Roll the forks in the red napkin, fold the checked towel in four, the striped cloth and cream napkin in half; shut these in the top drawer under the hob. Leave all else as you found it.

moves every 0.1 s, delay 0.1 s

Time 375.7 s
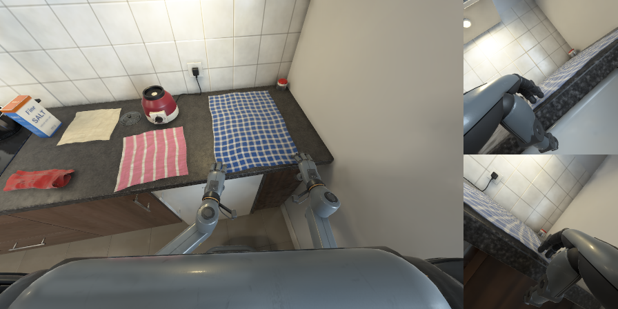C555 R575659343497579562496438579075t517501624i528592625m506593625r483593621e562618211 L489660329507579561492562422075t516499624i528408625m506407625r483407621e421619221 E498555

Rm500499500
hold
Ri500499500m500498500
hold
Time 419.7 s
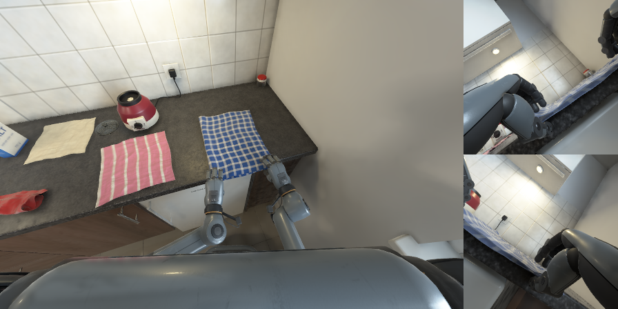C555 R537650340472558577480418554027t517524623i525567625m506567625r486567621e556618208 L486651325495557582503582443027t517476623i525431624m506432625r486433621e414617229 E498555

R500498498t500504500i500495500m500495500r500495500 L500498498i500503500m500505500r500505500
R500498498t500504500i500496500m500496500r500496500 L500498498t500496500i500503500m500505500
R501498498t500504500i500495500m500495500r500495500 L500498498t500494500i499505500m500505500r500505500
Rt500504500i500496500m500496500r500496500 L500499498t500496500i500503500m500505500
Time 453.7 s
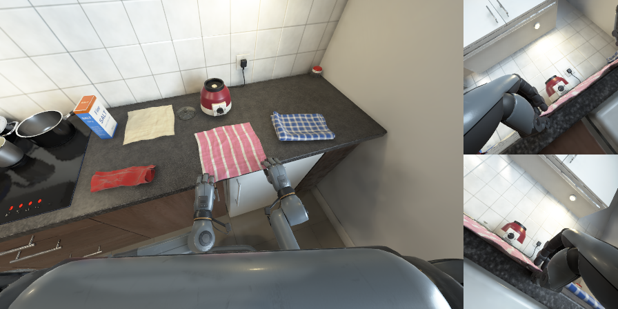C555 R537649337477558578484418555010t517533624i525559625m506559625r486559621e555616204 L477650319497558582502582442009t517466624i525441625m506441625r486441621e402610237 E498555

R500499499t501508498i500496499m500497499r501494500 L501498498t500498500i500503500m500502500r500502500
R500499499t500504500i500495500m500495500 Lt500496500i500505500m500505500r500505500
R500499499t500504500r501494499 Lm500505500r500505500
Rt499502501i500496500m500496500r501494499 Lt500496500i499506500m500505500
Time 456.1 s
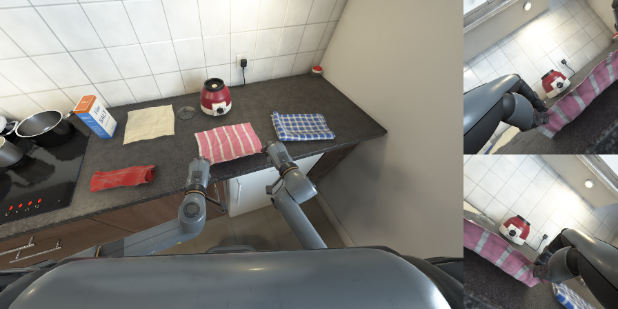C555 R534631346482577562479436574000t516541624i524552625m506550626r487548620e576617213 L475632329498577564503564423000t516460624i524448625m506450625r487452621e396606238 E498555

R495476523488500496500 L493476522488499500500e500498519
R494478525488500496500 L493478524488499500500e501497523
R493481526488500496500 L492480525488500500500e502496526
R492485527487500496500i499485494 L492484527487500499500e503495528
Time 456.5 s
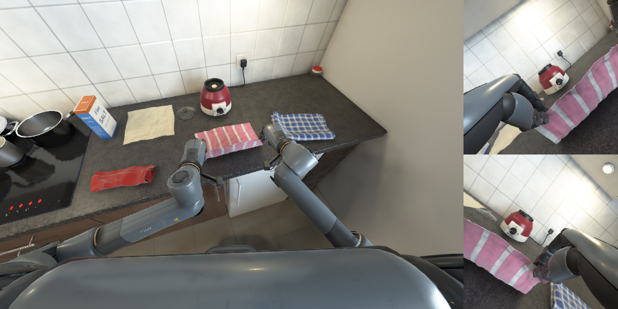C555 R532622356486587547476451584000t516541624i524552625m506550626r487548620e590614236 L472623338498587549503549413000t516460624i524448625m506450625r487452621e396605246 E498555

R492489528487500496500 L492488528487499499500e504494530
R492492530488500496500 L491491529488499500500
R491495531488499496500 L491494531488500500500
R490498532488499496500 L490498532487500500500
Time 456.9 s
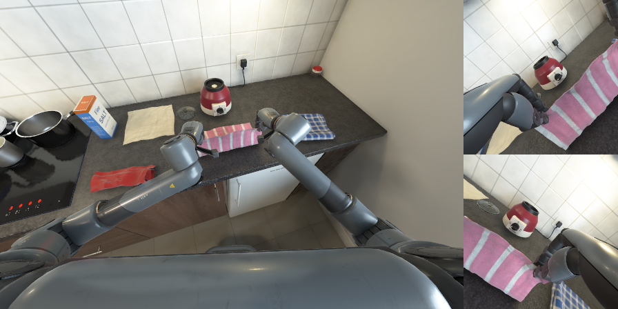C555 R528617369492596528474471592000t516541624i524552625m506550626r487548620e590609265 L468618352499596529503529404000t516460624i524448625m506450625r487452621e398601262 E498555

R490502532488500496500 L490501533487499500500
R491505531488500497500 L490504532488499499500t503479492
R491507529488500497500 L490507530488499499500
R492509526490500497500 L492509526490500500500
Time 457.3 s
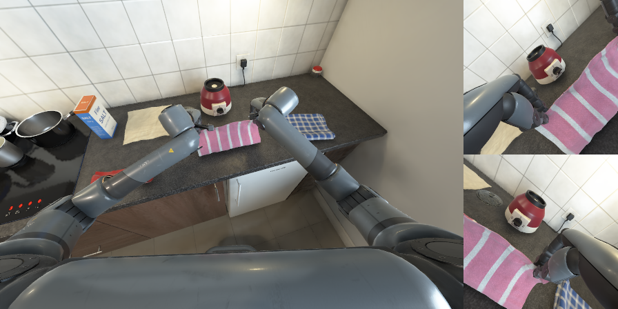C555 R525619380496599512473488595000t516541624i524552625m506550626r487548620e584604279 L465619363500599513503513401000t516460624i524448625m506450625r487452621e401599271 E498555

R493512522492500497500 L493511523492500500500
R494515519493500498500 L493515520493499500500
R495518517493500498500 L494518518493499500500
R495521515494499498500 L495522515492499500500
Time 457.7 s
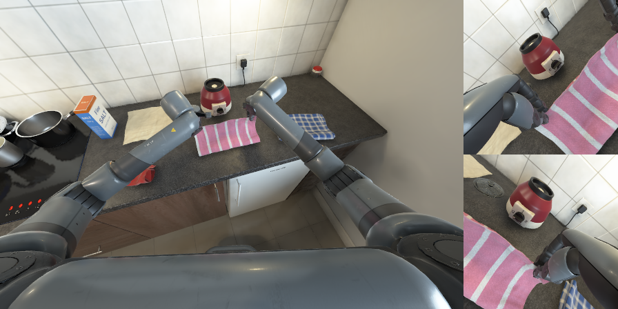C555 R522624389500600499473501596000t516541624i524552625m506550626r487548620e576598291 L462625372500600500503500400000t516460624i524448625m506450625r487452621e406596279 E498555

R496521512494500498500 L495522512493499500500e507496511
R498514507496500499500 L496515508496499500500
hold
hold
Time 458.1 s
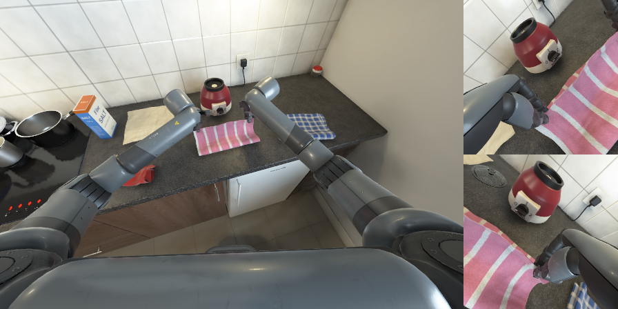C555 R521631393502600491473509596000t516541624i524552625m506550626r487548620e570594296 L461632376501600491503491400000t516460624i524448625m506450625r487452621e409594282 E498555

hold
L500500499500500501500
hold
hold
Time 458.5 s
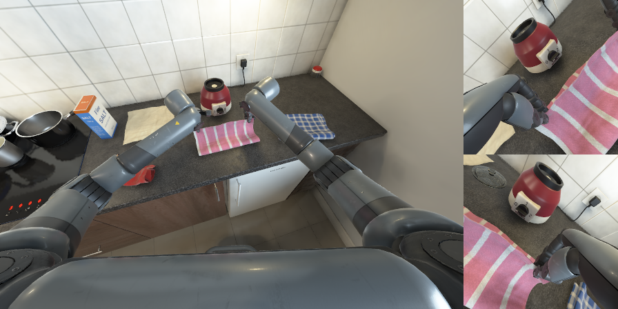C555 R521631393502600492473509596000t516541624i524552625m506550625r487548620e570594296 L461632376500600491504491400000t516460624i524448625m506450625r487452621e409594283 E498555

hold
hold
hold
R497513510497500499500 L497512510497500500500
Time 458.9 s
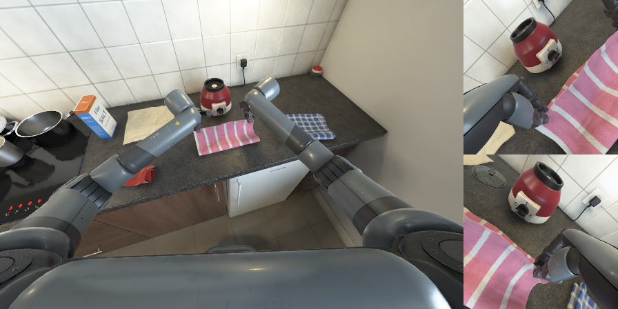C555 R521631393502600492473509596000t516541624i524552625m506550625r487548620e570594296 L461632376500600491504491400000t516460624i524448625m506450625r487452621e409594283 E498555

R494525519493500498500 L494524519493500500500
R494526521492500497500 L494527521492500499500
R495523517493500497500 L495523517492500499500
R497517510496500499500 L496517511495500500500
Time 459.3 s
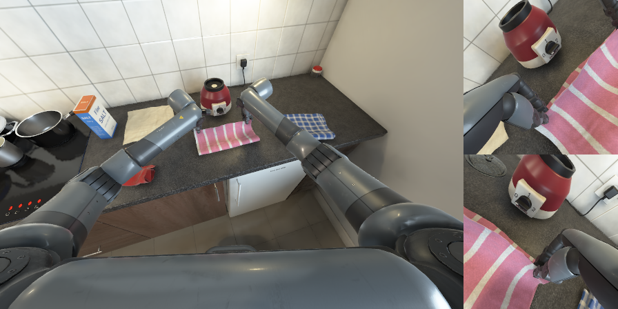C555 R519640400505598482473519594000t516541624i524552625m506550625r487548620e561589301 L459641382501598481503481402000t516460624i524448625m506450625r487452621e414593287 E498555

R498512505499500499500 L497513506
R499510503500500499500 L499510503499500500500
R500508503499500500500 L499508503
L499506502
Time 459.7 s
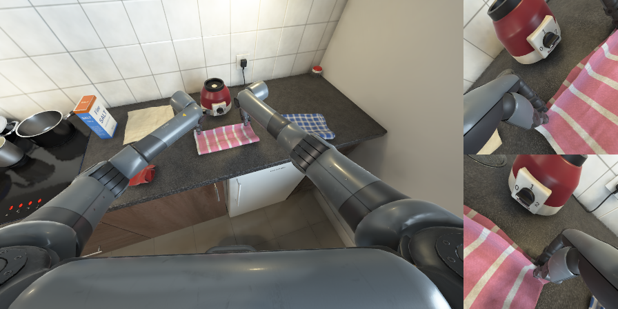C555 R518646403506598479473522594000t516541624i524552625m506550626r487548620e551583306 L458646386501597477503477403000t516460624i524448625m506450625r487452621e418592291 E498555

R500501502 L499503501
hold
hold
hold
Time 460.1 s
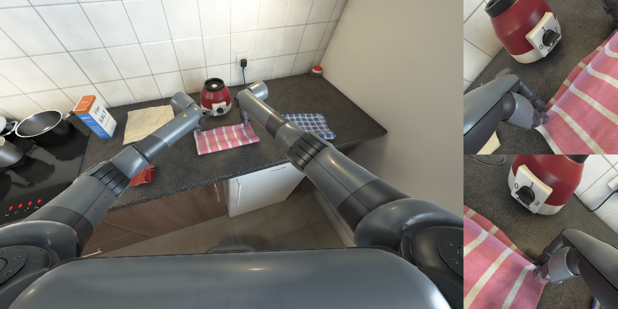C555 R518646403506597478473523594000t516541624i524552625m506550626r487548620e549582306 L458648386501597477503477403000t516460624i524448625m506450625r487452621e419592291 E498555

R500500501502500500500m500492496 L500500501501500500500
R500501502503500500500t502516494i499489496m500494497r500501500 L500500502503500500500t502484494i499511496m500505497r500499500
R500501502503500501500t501504497i500499498m500502498r499507501 L500500502504500501500t501496498i500498500m500497499r499492500
R499499503503500501500t501501499i500499499m500501499r500504500 L500500502503500501500t501499499i500500499m500498499r500495500
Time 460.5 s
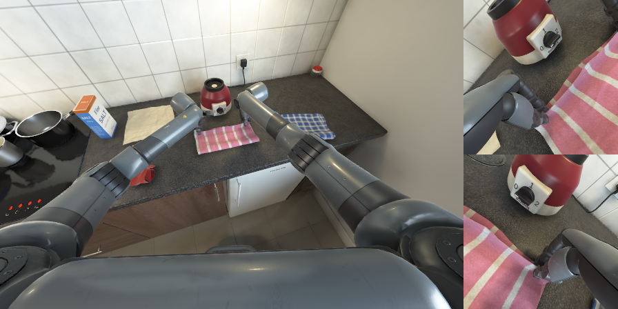C555 R518647404506598481473520594000t516541624i524552625m506550625r487548620e550583305 L458647386501598480503480402000t516460624i524448625m506450625r487452621e419592291 E498555

R500499503503500501500t501495499i501505499m500507499r499508500 L500500502503500500500t501505499i501491500m500492499r499492500
R500500502504500501500t500497500i500502499m500504500r500503500 L500500502504500500500t501500500i500495499m500497500r500498500
R500501502504500501500t500492500i501508499m500509500r499507500 L500500502504500500500t501506499i501490497m500493500r499494500
R499500502503500501500t500496500i500504500m500503500r500503500 L500499502503500500500t500502500i500497499m500498500r500497500
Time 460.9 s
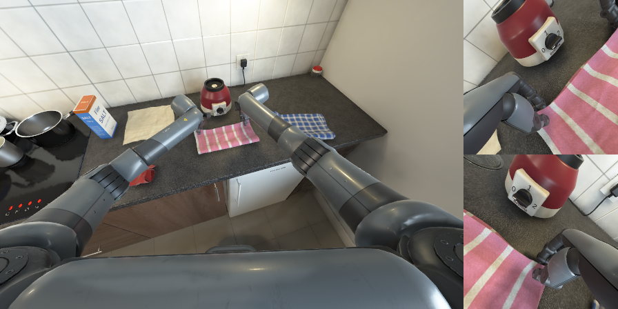C555 R518647405504599486473514595002t517538623i524556624m506556624r487556621e552585305 L458648387500599486504486401003t517463624i524443625m506444624r487444621e418593290 E498555

R498500502503500501500t500493500i501507500m500507500r499508500 L500499502503500500500t500507500i501494500m500493500r499492500
R499500502503500501500t500497500i500502500m500502500r500504500 L500500502504500500500t500504500i500498501m500496500r500495500
R499500502503500501500t500493500i501507500m500507500r499508500 L500500502504500500500t500509500i501493500m500491500r499491500
R499498502503500501500t500497500i500502500m500502500r500503500 L500499502503500500500t500503500i500498500m500498500r500498500
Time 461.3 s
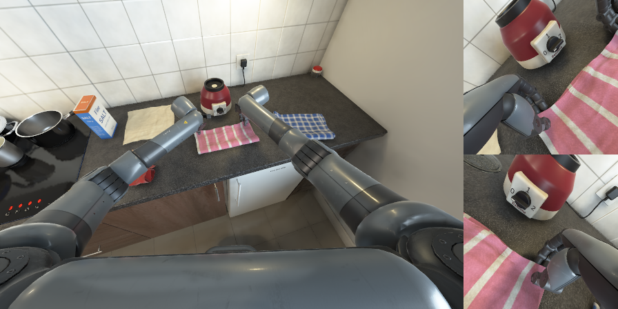C555 R518647406503600491473510596015t517531623i525562624m506562624r486563621e553586304 L458648389500600491504491400015t517469623i525437624m506437624r486437621e417594289 E498555

R500495502503500501500t500493500i501507500m500507500r499507500 L500496501502500500500t500507500i501493500m500494500r499494500
R500491502502500501500t500498500i500502500m500502500r500502500 L500491502502500500500t500503500i500497500m500498500r500497500
R500485502502500501500t500493500i501507500m500507500r499507500 L500484502502500500500t500508500i501492500m500492500r499492500
R499478502t500498500i500502500m500502500r500502500 L500478502502500500500t500502500i500498500m500497500r500498500
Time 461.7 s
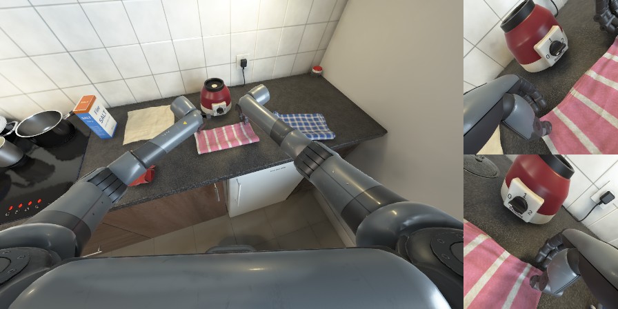C555 R517644407501600494473506596026t517526623i525568624m506568624r485568621e555588303 L458645390500600494504494400027t517475623i526431624m506432624r485431621e417594288 E498555

R499474501501500500500t500493500i501507500m500507500r499507500 L500474501t500507500i501494500m500493500r499494500
R499474501501500500500t500494500 L500474501501500500500e494491504
R500484501 L500483501
Rm500502500 Lm500499500
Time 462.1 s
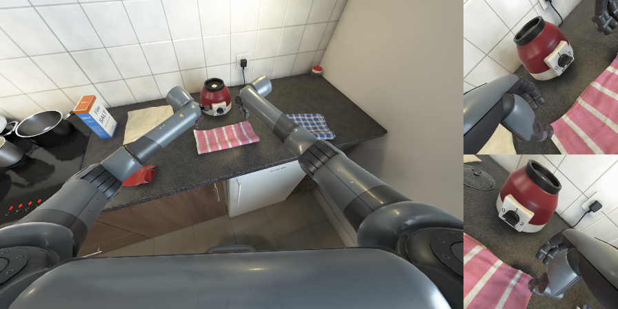C555 R517633408501600496473504596040t517519624i526575624m506575625r485575621e558587304 L458634391500600497504497400040t517482623i526425624m506424624r485425621e414592289 E498555

hold
hold
hold
hold
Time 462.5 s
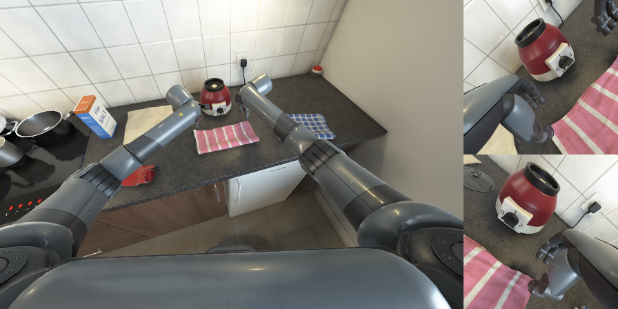C555 R517633408501600496473504596042t517517623i526576624m506576625r485576621e558586304 L458634391500600496504496400042t517483623i526424624m506424624r485424621e414591289 E498555

hold
hold
hold
R508497484501502500500t500499500i500501500m500501500r500501500e522513489 L487496482498507501500t500501500i500499500m500499500r500499500
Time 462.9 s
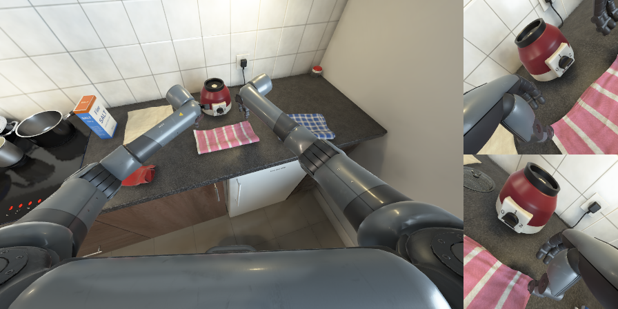C555 R517633408501600496473504596042t517517623i526576624m506576625r485576621e558586304 L458634391500600496504496400042t517483623i526424624m506424624r485424621e414591289 E498555

R517494469501504501500t500498500i500502500m500502500r500502500 L474492464495514503500t500502500i500497500m500498500r500497500
R520493462501505501500 L468490457494517503500
R518492463501505500500t500498500i500502500m500502500r500502500 L469490457493517503500t500503500i500497500m500497500r500497500
R517494467500505500500 L469493459493517503500
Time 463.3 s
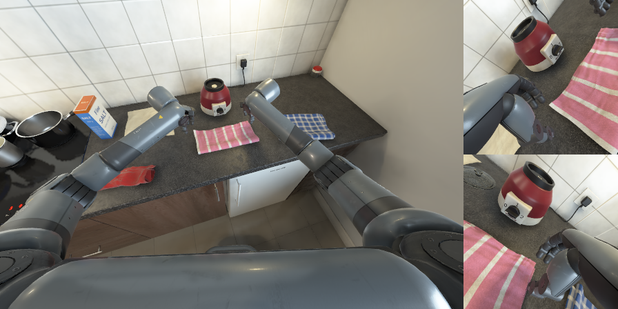C555 R523631396500600498478502598045t516516623i526577624m506578625r485578621e570594296 L448631377495599490484490402046t517484623i526422624m506422624r485421621e402590282 E498555

R517496471500505500500t500498500i500502500m500502500r500502500 L470495461493517503500t500503500i500498500m500498500r500498500
R515496474500505500500m500501500 L471495462493517503500m500498500r500498500
R514496475500505500500t500498500i500502500m500502500r500502500 L472495462493516503500t500502500i500498500m500498500r500498500
R513496477500505500500m500501500 L472495462493516503500t500502500i500498500m500498500r500498500
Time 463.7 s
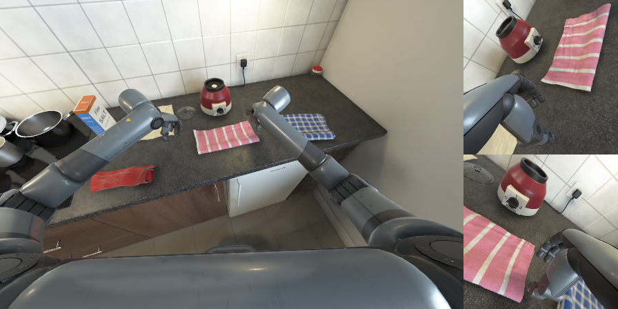C555 R530629383500600499486501599049t516514623i527579624m506580625r484580621e579601286 L435628359487598483461480410051t517487623i527420624m506419624r484419621e389585269 E498555

R510497480500504500500t500498500i500502500m500502500r500502500 L473495463493517502500t500502500i500498500m500498500r500498500
R508497485500504500500 L474496465492517502500t500502500i500498500m500498500r500498500
R507498488500505500500t500498500i500502500m500502500r500502500 L474497466492517503500t500502500i500498500m500498500r500498500
R505499492500505500500 L475497467493517503500t500503500i500497500m500498500r500498500
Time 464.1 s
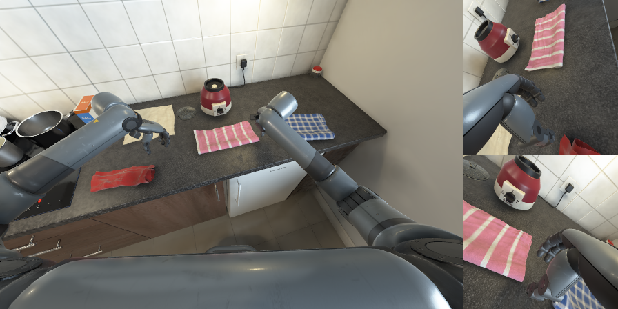C555 R534628375500600500492500600053t516512623i527581624m506582625r484582621e584604279 L423627344479595478441470425055t517489623i527417624m506417624r484417621e379577258 E498555

R503499495500505500500 L477498468494515503500m500498500
L480503472496509502500
L483509478
L485514482499501500500
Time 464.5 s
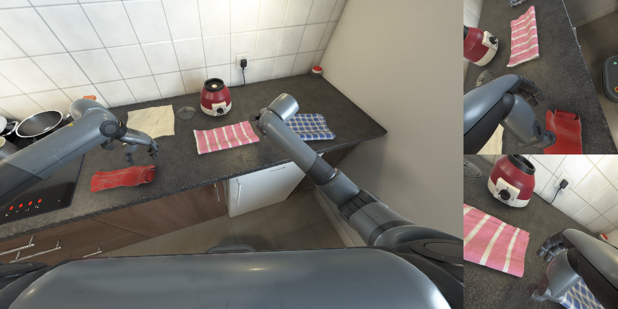C555 R535627373500600500498500600055t516511624i527582624m506583625r484583621e584605277 L413627331472593476430463439060t516492623i527415624m506415624r484415621e374568249 E498555

L487516483e496489485
L488517484
L489516485
R500500499 L493509491
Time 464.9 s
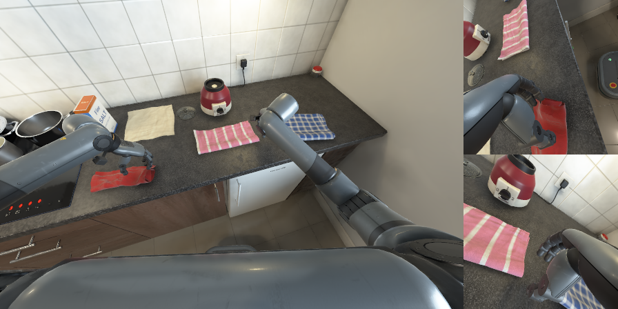C555 R535627373500600500498500600055t516511624i527582624m506583625r484583621e584605277 L407634323472593476430463439060t516492623i527415624m506415624r484415621e372564241 E498555

hold
hold
L500500500
hold
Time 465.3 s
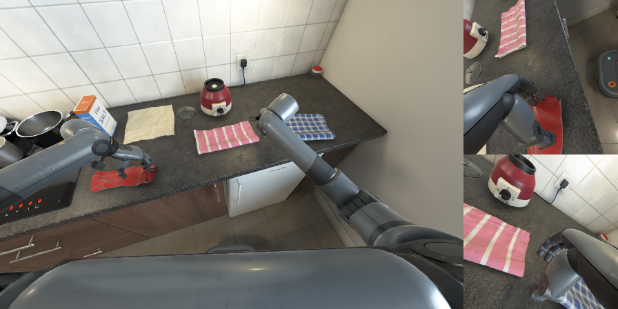C555 R535627373500600500498500600055t516511624i527582624m506583625r484583621e584605277 L406635322472593476430463439060t516492623i527415624m506415624r484415621e372563239 E498555

hold
L497501501500506500500
L495502501500512500500
L495502501500514500500
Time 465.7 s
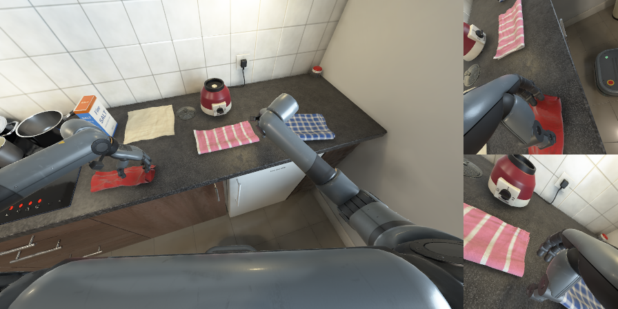C555 R535627373500600500498500600055t516511624i527582624m506583625r484583621e584605277 L405636322470593477426463444060t516492623i527415624m506415624r484415621e372563240 E498555

L496503501500514500500
L496503501500514500500
L496504500500514501500
L498504499500514501500
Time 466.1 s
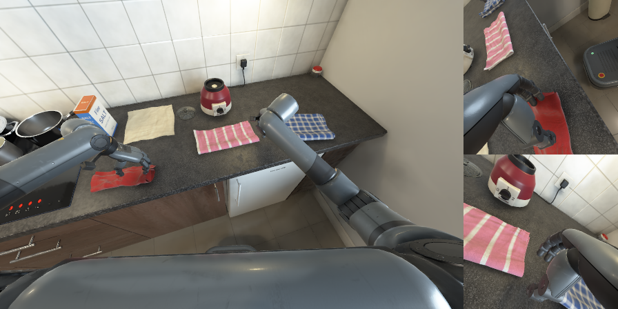C555 R535627373500600500498500600055t516511624i527582624m506583625r484583621e584605277 L403637323466593484416463461060t516492623i527415624m506415624r484415621e372564241 E498555

L499504500500513500500
L499505500500508500500
L500506500500503500500
L500507500
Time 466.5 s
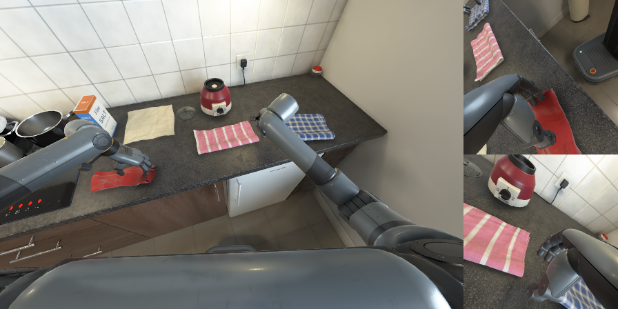C555 R535627373500600500498500600055t516511624i527582624m506583625r484583621e584605277 L402639323464593490411462474060t516492623i527415624m506415624r484415621e373565242 E498555

L500507500
L500508500
L500509500
L500511500
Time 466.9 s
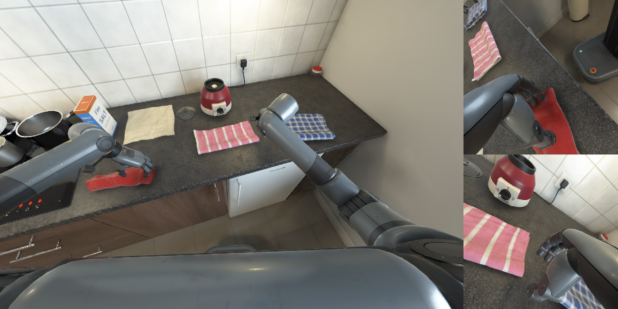C555 R535627373500600500498500600055t516511624i527582624m506583625r484583621e584605277 L402642323464593490411463475060t516492623i527415624m506416624r484415621e373567243 E498555

L499511500
L499507499m500498501
hold
L499502500
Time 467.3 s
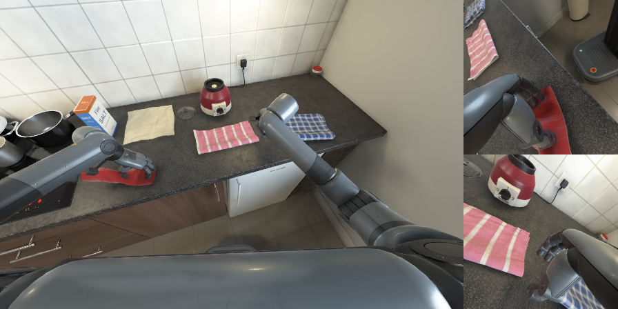C555 R535627373500600500498500600055t516511624i527582624m506583625r484583621e584605277 L402645323464593490411463474059t517492623i527415624m506417624r484415621e373569243 E498555

Lm500497501
Lm500496501
hold
hold
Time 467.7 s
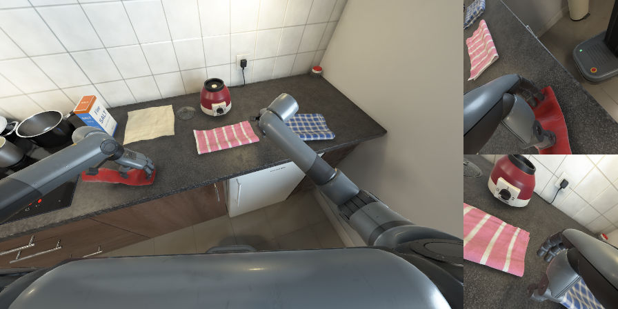C555 R535627373500600500498500600055t516511624i527582624m506583625r484583621e584605277 L402645323464593490411463474059t517492623i527415624m506417624r484415621e373569243 E498555

Lm500495501
Lm500495502
Lt500499501
Lm500494502
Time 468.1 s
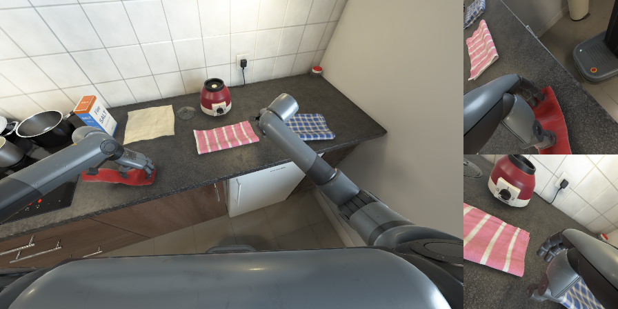C555 R535627373500600500498500600055t516511624i527582624m506583625r484583621e584605277 L402645323464593490411463474059t517492623i527415624m506416624r484415621e373569243 E498555

Lm500494501
hold
Lm500494501
Lm500493501
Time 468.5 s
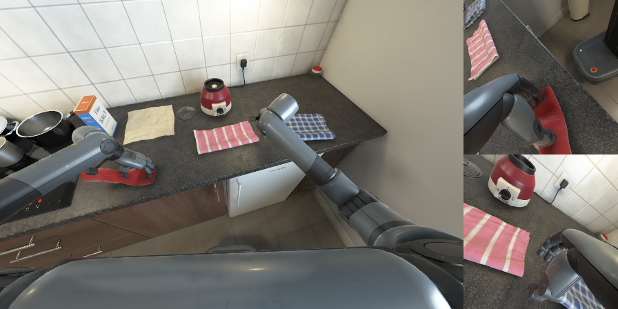C555 R535627373500600500498500600055t516511624i527582624m506583625r484583621e584605277 L402645323464593490411463474059t517491624i527415624m506416625r484415621e373569243 E498555

Lt500501499
L505503500499499500500
L513503500
L518503501500498500500m500494500
